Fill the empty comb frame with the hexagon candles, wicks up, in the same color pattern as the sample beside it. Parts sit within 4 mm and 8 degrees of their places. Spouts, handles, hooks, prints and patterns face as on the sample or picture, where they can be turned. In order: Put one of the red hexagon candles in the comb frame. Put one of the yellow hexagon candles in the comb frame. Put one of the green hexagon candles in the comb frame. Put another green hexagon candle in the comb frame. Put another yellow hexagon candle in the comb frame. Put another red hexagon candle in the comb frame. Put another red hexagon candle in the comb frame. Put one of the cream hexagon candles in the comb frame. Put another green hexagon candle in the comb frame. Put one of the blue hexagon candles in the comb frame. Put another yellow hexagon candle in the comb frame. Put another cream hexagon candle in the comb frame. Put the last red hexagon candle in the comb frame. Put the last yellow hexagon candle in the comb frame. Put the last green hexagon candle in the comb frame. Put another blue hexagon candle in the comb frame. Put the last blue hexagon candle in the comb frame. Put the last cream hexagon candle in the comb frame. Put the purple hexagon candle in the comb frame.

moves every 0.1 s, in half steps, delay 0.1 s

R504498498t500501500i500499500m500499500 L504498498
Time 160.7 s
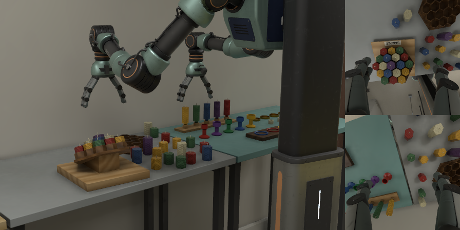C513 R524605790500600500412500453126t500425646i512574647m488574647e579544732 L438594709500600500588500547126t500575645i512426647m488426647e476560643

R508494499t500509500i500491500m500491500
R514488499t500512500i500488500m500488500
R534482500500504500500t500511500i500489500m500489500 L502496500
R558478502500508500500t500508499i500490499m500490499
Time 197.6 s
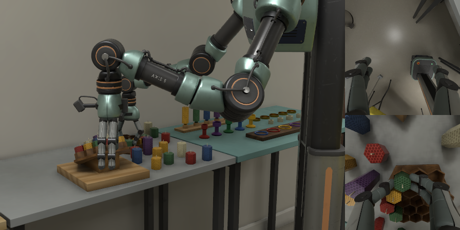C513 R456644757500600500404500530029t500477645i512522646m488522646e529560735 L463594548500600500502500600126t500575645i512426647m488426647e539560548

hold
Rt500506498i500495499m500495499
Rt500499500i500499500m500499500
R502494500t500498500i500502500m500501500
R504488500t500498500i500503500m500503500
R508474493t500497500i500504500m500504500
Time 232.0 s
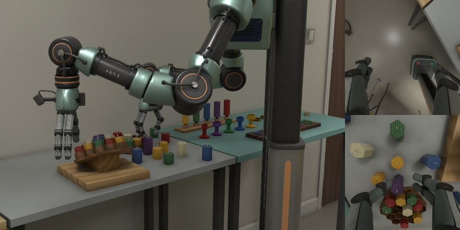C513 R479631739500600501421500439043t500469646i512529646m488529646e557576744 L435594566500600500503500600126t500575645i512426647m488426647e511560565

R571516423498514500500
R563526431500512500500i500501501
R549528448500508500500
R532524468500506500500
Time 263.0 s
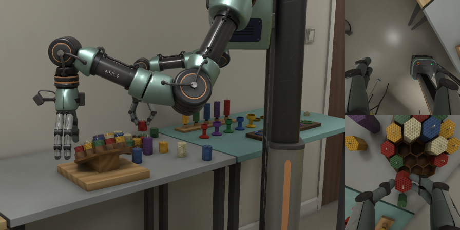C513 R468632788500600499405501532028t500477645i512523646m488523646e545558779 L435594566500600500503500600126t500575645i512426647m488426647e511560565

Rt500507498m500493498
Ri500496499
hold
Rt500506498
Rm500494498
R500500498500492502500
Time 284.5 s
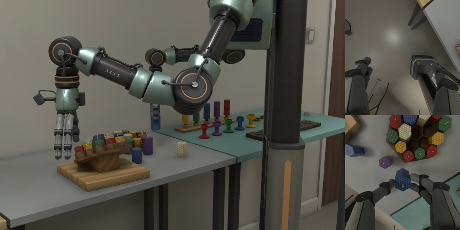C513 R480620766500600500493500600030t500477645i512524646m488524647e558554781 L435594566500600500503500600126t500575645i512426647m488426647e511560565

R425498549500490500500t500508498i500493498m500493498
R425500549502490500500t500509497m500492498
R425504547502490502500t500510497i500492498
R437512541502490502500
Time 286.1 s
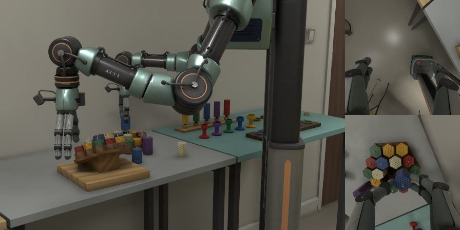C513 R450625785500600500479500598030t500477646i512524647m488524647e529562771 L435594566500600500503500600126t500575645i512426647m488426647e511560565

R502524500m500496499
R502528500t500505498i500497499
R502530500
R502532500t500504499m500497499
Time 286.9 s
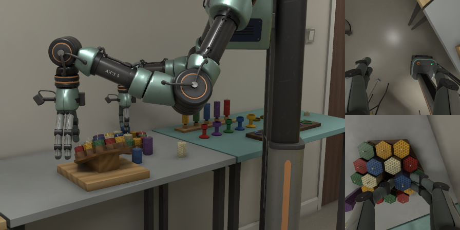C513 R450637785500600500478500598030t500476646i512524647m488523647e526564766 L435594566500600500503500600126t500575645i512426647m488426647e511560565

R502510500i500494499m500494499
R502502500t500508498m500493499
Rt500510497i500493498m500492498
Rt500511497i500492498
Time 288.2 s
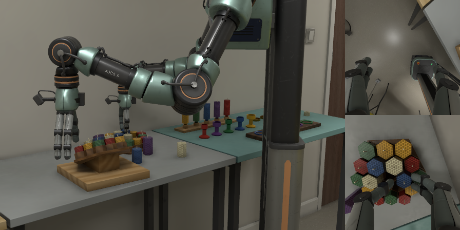C513 R450636783500600500478500598038t500472646i512527647m488527647e527565766 L435594566500600500503500600126t500575645i512426647m488426647e511560565

R522474420500508500500
R527486400500510500500
R530494390500510500500
R530498388500510498500
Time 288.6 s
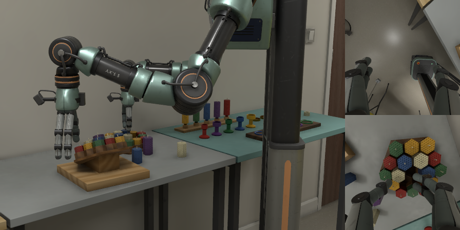C513 R454632769499600500483500599043t500469646i512530647m488530647e534569761 L435594566500600500503500600126t500575645i512426647m488426647e511560565

R530500388500510498500
R530500386498510500500
R530500388498510500500
R529500396500508500500
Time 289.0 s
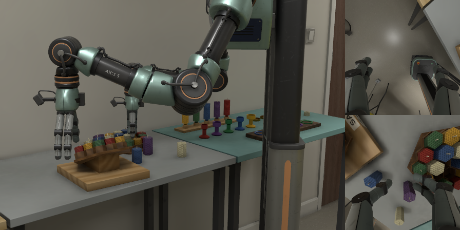C513 R461632745500600500491500600044t500469646i512530647m488530647e540576743 L435594566500600500503500600126t500575645i512426647m488426647e511560565

R527504404500508500500
R519512428500506500500
R513516453500504500500
R508512477
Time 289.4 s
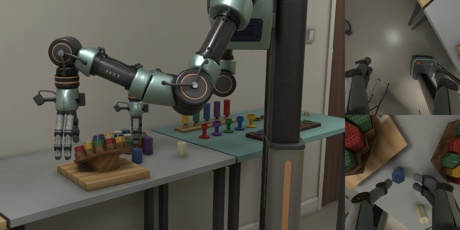C513 R466633724500600501497499600044t500469646i512530647m488530647e545579722 L435594565500600500503500600126t500575645i512426647m488426647e511560565

hold
R502500502
hold
hold
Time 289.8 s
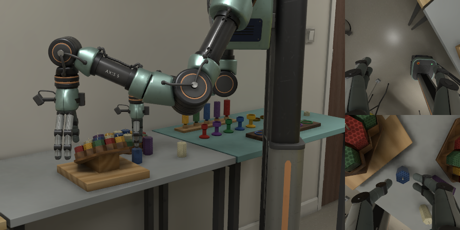C513 R467635722500600500497500600044t500469646i512530647m488530647e546579718 L435594566500600500503500600126t500575645i512426647m488426647e511560565

R502506502
R502514502t500502499m500499500
R502524504i500498500
R502530504t500505500i500496500m500496500
R502526502498500500500t500505500i500495500m500495500
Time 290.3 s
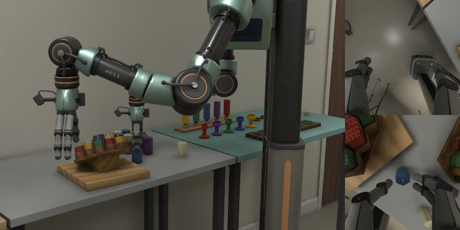C513 R467638722500600501497499600042t500471645i512530647m488529647e546579719 L435594566500600500503500600126t500575645i512426647m488426647e511560565

R502518500i500495500m500495500
Rt500504500i500495500m500495500
R502502502t500504499i500498499m500498499
R500496504t500511497i500492498m500492498
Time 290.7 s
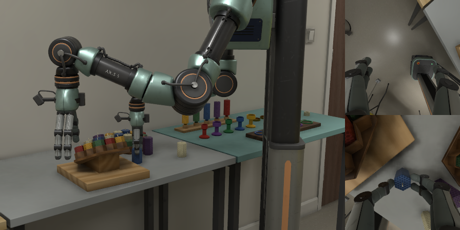C513 R467642722500600500497500600032t500475646i512524647m488524647e546579720 L435594566500600500503500600126t500575645i512426647m488426647e511560565

R501492510t500519493i500487496m500487496
R500480522500498500500i500486496m500486496
R499468538500496500500
R496454558500494500500t500515495m500488497
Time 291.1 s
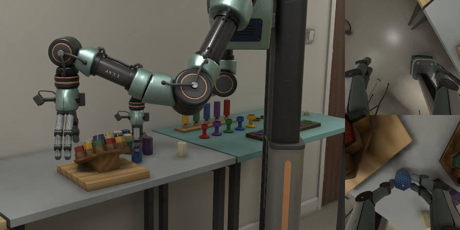C513 R466640724500600500497500600028t500478645i512523646m488523646e546579722 L435594566500600500503500600126t500575645i512426647m488426647e511560565

R495444577500492500500t500513496i500488497m500489497
R494444585500492500500t500512496i500489497m500490497
R492446591500492500500t500512496i500490497m500491497
R492458591500492500500t500511497i500491498
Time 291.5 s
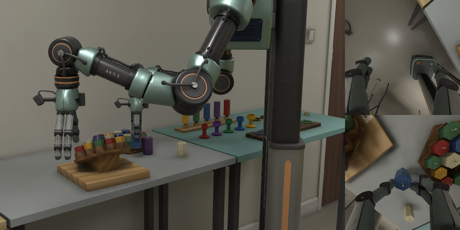C513 R465631736500600500492500600028t500478645i512523646m488522646e545578738 L435594566500600500503500600126t500575645i512426647m488426647e511560565

R492470591500490500500m500492498
R492484591500490500500t500510497
R494492587500492500500i500492498m500493498
R495498577500494500500t500508497i500493498m500494498
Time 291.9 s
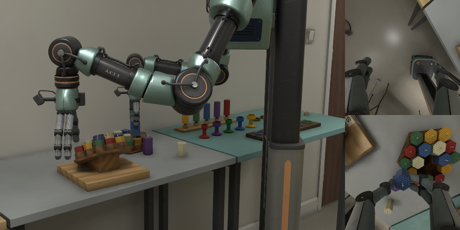C513 R463623757500600500485500599028t500477645i512523646m488523646e542571760 L435594566500600500503500600126t500575645i512426647m488426647e511560565

R496502562500494500500i500494499m500495499
R499504542t500507498
R500506526t500508498
R501504512502498502500
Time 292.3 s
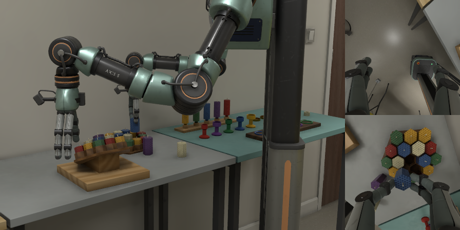C513 R461624771500600500481500598029t500477645i512524647m488523647e541565770 L435594566500600500503500600126t500575645i512426647m488426647e511560565

hold
R502498500500500500500
Rt500507498i500494498
Rt500506498
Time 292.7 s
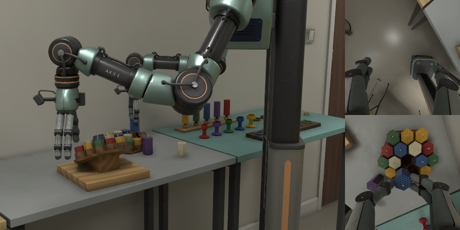C513 R461625773500600500480500598029t500477645i512524647m488523647e541564770 L435594566500600500503500600126t500575645i512426647m488426647e511560565

hold
hold
R502502500500504500500
R504506500500506500500t500507498
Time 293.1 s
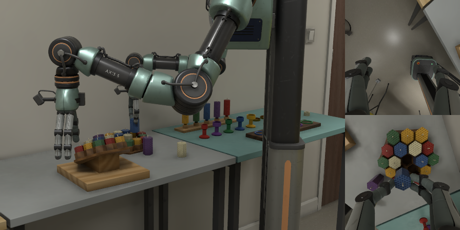C513 R461625773500600500480500598029t500477645i512523646m488523647e541564770 L435594566500600500503500600126t500575645i512426647m488426647e511560565

R504516500500506500500
R504524500
R502530498
R500532500
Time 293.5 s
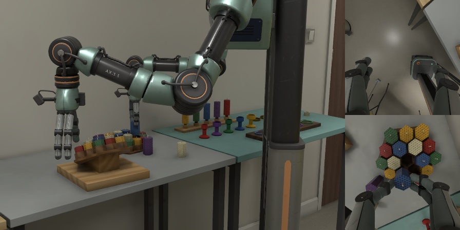C513 R462628773500600500484500599029t500477645i512523646m488523647e541565769 L435594566500600500503500600126t500575645i512426647m488426647e511560565

R502532500
R502532500
R502530500
R502526500
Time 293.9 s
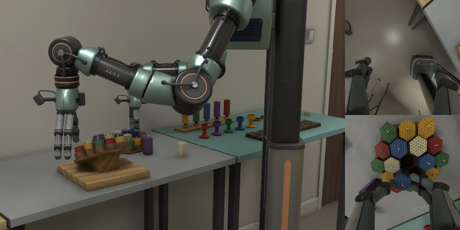C513 R462635773500600500484500599029t500477645i512523646m488523647e540568765 L435594566500600500503500600126t500575645i512426647m488426647e511560565

R502520500
R502510500
hold
R502504500t500509497i500493498m500494498
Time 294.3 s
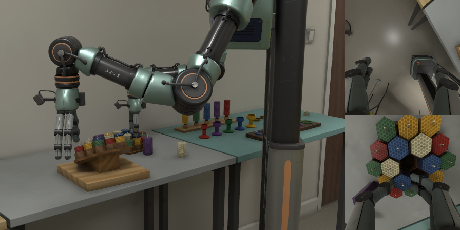C513 R461640773500600500484500599029t500477645i512523646m488523646e539568764 L435594566500600500503500600126t500575645i512426647m488426647e511560565

R502504500i500492498
hold
Rt500507498i500494498m500495499
Rt500502500i500498500m500498500
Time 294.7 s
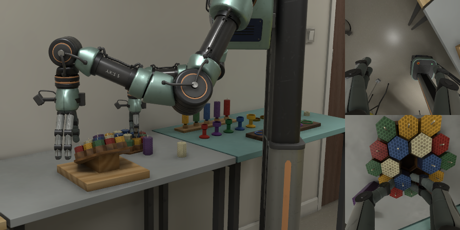C513 R461640773500600500484500599029t500477645i512523646m488523646e539569763 L435594566500600500503500600126t500575645i512426647m488426647e511560565

R504502500t500499500i500501500m500501500
R504498500t500498500i500502500m500502500
R506492500500502500500t500496500i500503500m500504500
R512478495500504500500i500503500
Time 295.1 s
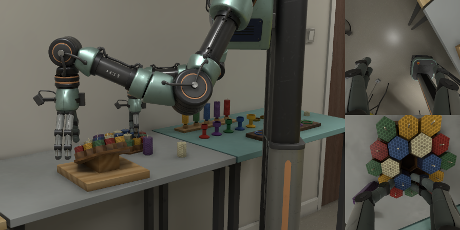C513 R461640773500600500484500599031t500476645i512525647m488524646e539569763 L435594566500600500503500600126t500575645i512426647m488426647e511560565

R523466486500506500500t500497500i500504500m500504500
R542468475500512500500t500496500m500503500
R565478461500518500500
R583490450500524500500t500497500m500502500
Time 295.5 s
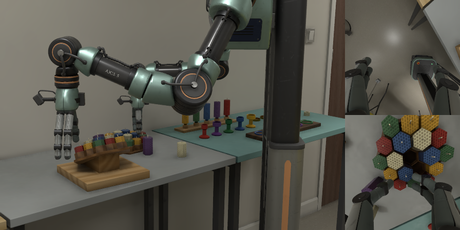C513 R464635771500600500487500599038t500473645i512528647m488528646e545567766 L435594566500600500503500600126t500575645i512426647m488426647e511560565

R590496446500528500500i500501500
R596498443498530500500
R596500441498528500500
R594500443500528500500
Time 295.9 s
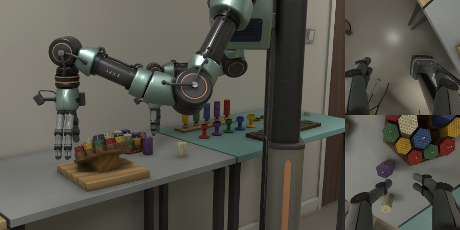C513 R484633759500600500508500600044t500469645i512530647m488530646e563565767 L435594566500600500503500600126t500575645i512426647m488426647e511560565

R594500443500528500500
R581498450500524500500
R567500459498520500500
R544504475498514498500
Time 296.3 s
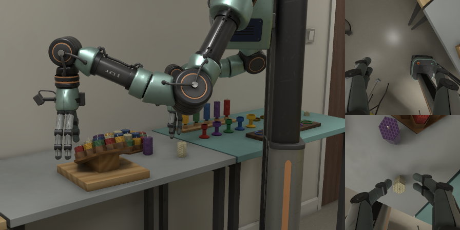C513 R501633748500600500525500597044t500469645i512530647m488530646e580561762 L435594566500600500503500600126t500575645i512426647m488426647e510560565

R525510486500508498500
hold
R504504500
hold
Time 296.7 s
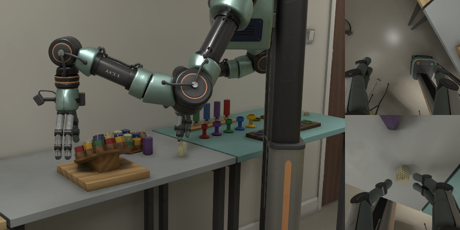C513 R509635743500600500534500594044t500469645i512530647m488530646e586560757 L435594566500600500503500600126t500575645i512426647m488426647e510560566

hold
R502498500
hold
R500500500
R500506500
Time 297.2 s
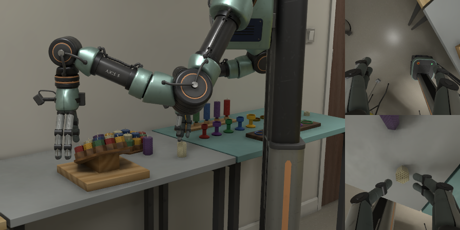C513 R509635743500600500534500594044t500469645i512530647m488530646e586560757 L435594566500600500503500600126t500575645i512426647m488426647e510560565

R502514500i500499500
R502522500500498500500t500504499i500497499m500497499
R502528500t500503500i500496500m500497500
R502526500t500504500i500495500m500496500
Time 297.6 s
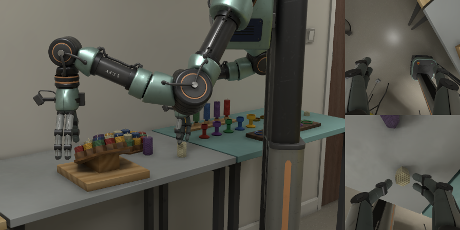C513 R509638743500600500533500594043t500470645i512529647m488530646e586562755 L435594566500600500503500600126t500575645i512426647m488426647e510560565

R500518502t500504501m500496501
R500508502t500504500i500495500m500496500
Rt500504500m500496500
R502496500t500507498i500494499m500495499
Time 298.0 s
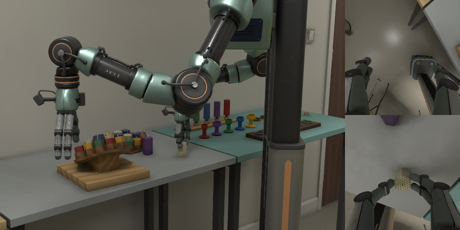C513 R509642744500600500533500594032t500475645i512524647m488525646e585563752 L435594566500600500503500600126t500575645i512426647m488426647e510560565

R500492502t500515495i500489497m500489497
R493478509500504500500t500522491i500484494m500484495
R479462517500506502500t500518493i500485495m500486496
R460444531498510502500t500517494
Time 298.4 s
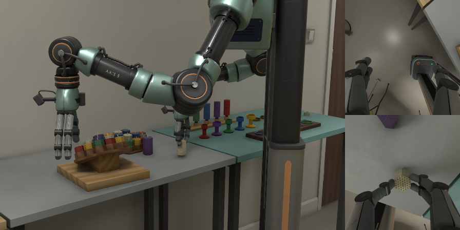C513 R508639745500600500535500594028t500477645i512523646m488523646e585562754 L435594566500600500503500600126t500575645i512426647m488426647e510560565

R449436544498516500500t500515495i500486496m500487496
R436434553500520500500i500487496m500488496
R428436559500522500500t500514496m500489497
R426450559500522500500i500488497
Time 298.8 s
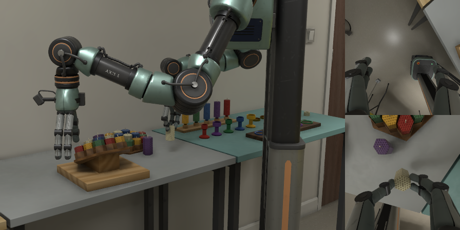C513 R496626754500600500546500589028t500477645i512522646m488523646e574557772 L435594566500600500503500600126t500575645i512426647m488426647e510560566

R424464561500522500500t500513496
R426480559500522500500i500489497m500490497
R426492559500522500500t500512496m500491498
R426500559500522500500t500511497i500490497
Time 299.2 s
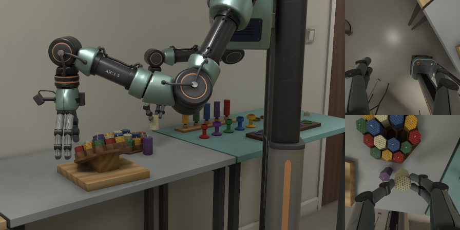C513 R479620767500600500560500580029t500477645i512522647m488523646e559554782 L435594566500600500503500600126t500575645i512426647m488426647e511560565

R428504557500522500500i500491497m500492498
R434510553502520502500t500510497
R445518542502516502500m500493498
R460518533502512502500t500510497i500492498
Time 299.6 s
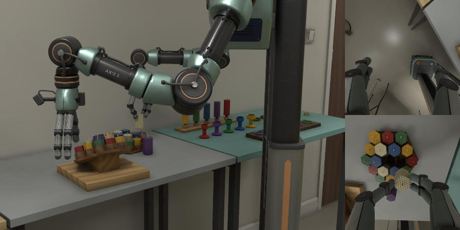C513 R466621777500600499570500571029t500477645i512522647m488523646e545559778 L435594566500600500503500600126t500575645i512426647m488426647e511560565

R477516520502508500500t500509497
R491508509
hold
R502498500500500502500
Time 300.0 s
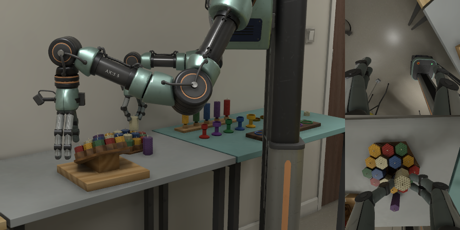C513 R459625782501600500574500567029t500476645i512522647m488523646e538561774 L435594566500600500503500600126t500575645i512426647m488426647e511560565

hold
hold
hold
R502500500500504500500
R502506500500506500500
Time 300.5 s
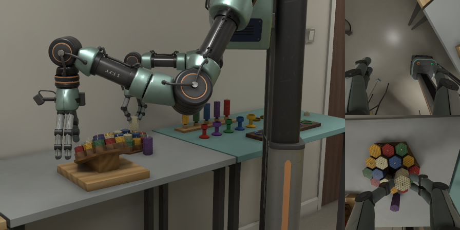C513 R459625782500600500574500567029t500476645i512522647m488523646e539561775 L435594566500600500503500600126t500575645i512426647m488426647e511560565

R502516500500506500500
R502524500
R502528500
R502530500
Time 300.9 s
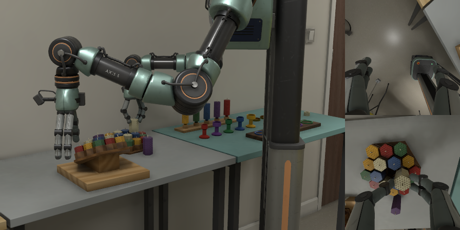C513 R459628782500600500577500564029t500476645i512522647m488523646e538562773 L435594566500600500503500600126t500575645i512426647m488426647e511560565

R502532500
R504532500
R502530500
R502528498
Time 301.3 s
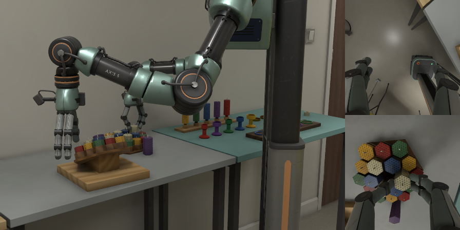C513 R459635782500600500577500564029t500476645i512522647m488523646e537564770 L435594566500600500503500600126t500575645i512426647m488426647e511560565

R502520500
R502510500
hold
hold
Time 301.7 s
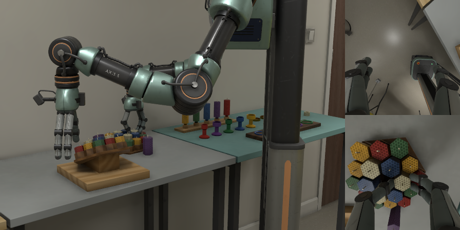C513 R459640782500600500577500564029t500476645i512522647m488523646e536566768 L435594566500600500503500600126t500575645i512426647m488426647e511560565

Rt500511496i500491497
hold
Rt500508498i500493498m500494499
Rt500503500i500498500m500498500
R502500500t500499500i500501500m500501500
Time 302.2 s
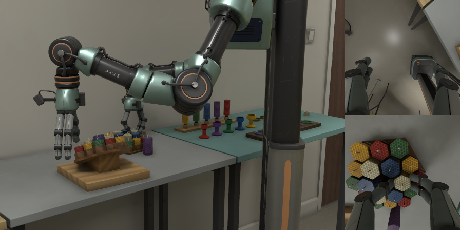C513 R459640782500600500577500564029t500476645i512522646m488523646e536566768 L435594566500600500503500600126t500575645i512426647m488426647e511560565

R502498500t500498500i500503500m500502500
R504492498t500497499i500504500m500504500
R507476491500502500500t500496500i500505500m500505500
R513462481t500496500i500506500m500505500
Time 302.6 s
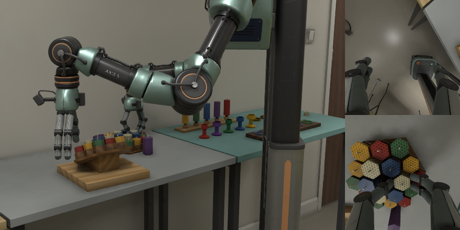C513 R459640782500600500577500564033t500474646i512524646m488524646e536566768 L435594566500600500503500600126t500575645i512426647m488426647e511560565

R523460458500504502500
R536468437500506500500t500498500
R544480417500508500500
R546492411500510500500
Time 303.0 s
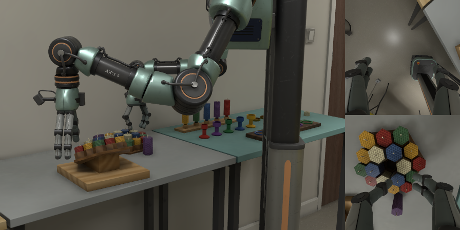C513 R464632774500600500579500562043t500470645i512530646m488529646e543566769 L435594566500600500503500600126t500575645i512426647m488426647e511560565

R546496409498510500500
R542498419498508500500
R532500442500506500500
R521500462
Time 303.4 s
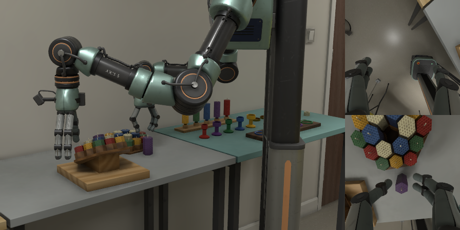C513 R472631757499600500582500557044t500469645i512530646m488529646e553571759 L435594566500600500503500600126t500575645i512426647m488426647e511560565

R511498481
hold
hold
hold
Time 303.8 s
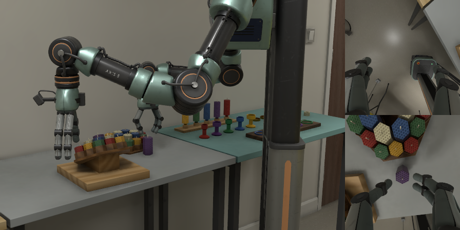C513 R476631750499600500583500555044t500469645i512530646m488529646e555572755 L435594566500600500503500600126t500575645i512426647m488426647e511560565

hold
hold
R502506500500506500500
R500514500500510500500
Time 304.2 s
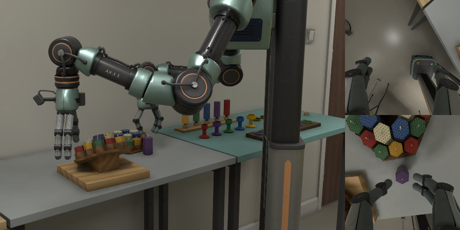C513 R476631750500600500583500555044t500469645i512530646m488529646e555572755 L435594566500600500503500600126t500575645i512426647m488426647e511560565

R500524500500508500500t500504499i500497499m500498500
R500530500500506500500t500503500i500497500
R502526500t500505500i500496500m500496500
R502516500t500504501i500496501m500496501
